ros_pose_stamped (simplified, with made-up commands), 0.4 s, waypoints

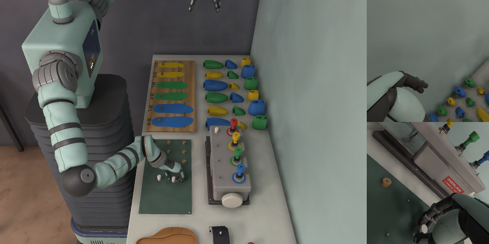R 366 -269 866, 0 -1 -100, 99 -17 0, 12, tips 12 26 105, 20 49 106, 5 51 106. L 471 143 1347, 0 0 -100, -100 0 0, 81, tips 13 10 103, 18 -89 104, 3 -90 105. Base. Camera 411 -997 1873, -1 72 -70, 100 1 0
right_pose: {position: {x: 0.3661, y: -0.2690, z: 0.8655}, orientation: {x: 0.765, y: 0.644, z: -0.002, w: 0.002}}
right_gripper: {position: 0.0117}
right_thumb: {thumb_x: 0.0124, thumb_y: 0.0256, thumb_z: 0.1046}
right_index: {index_x: 0.0204, index_y: 0.0489, index_z: 0.1059}
right_middle: {middle_x: 0.0051, middle_y: 0.0511, middle_z: 0.1056}
left_pose: {position: {x: 0.4708, y: 0.1428, z: 1.3474}, orientation: {x: 0.707, y: -0.707, z: -0.001, w: 0.001}}
left_gripper: {position: 0.0806}
left_thumb: {thumb_x: 0.0127, thumb_y: 0.0103, thumb_z: 0.1033}
left_index: {index_x: 0.0178, index_y: -0.0890, index_z: 0.1043}
left_middle: {middle_x: 0.0034, middle_y: -0.0895, middle_z: 0.1053}
base: {forward: 0.0000, left: 0.0000, turn_left: 0.000}

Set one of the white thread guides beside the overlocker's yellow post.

right_pose: {position: {x: 0.3661, y: -0.2690, z: 0.8855}, orientation: {x: 0.763, y: 0.647, z: 0.000, w: 0.000}}
right_gripper: {position: 0.0000}
right_thumb: {thumb_x: 0.0124, thumb_y: 0.0280, thumb_z: 0.1046}
right_index: {index_x: 0.0201, index_y: 0.0446, index_z: 0.1053}
right_middle: {middle_x: 0.0051, middle_y: 0.0435, middle_z: 0.1056}
left_pose: {position: {x: 0.4708, y: 0.1425, z: 1.3473}, orientation: {x: 0.707, y: -0.707, z: 0.000, w: 0.001}}
base: {forward: -0.0002, left: 0.0000, turn_left: 0.000}
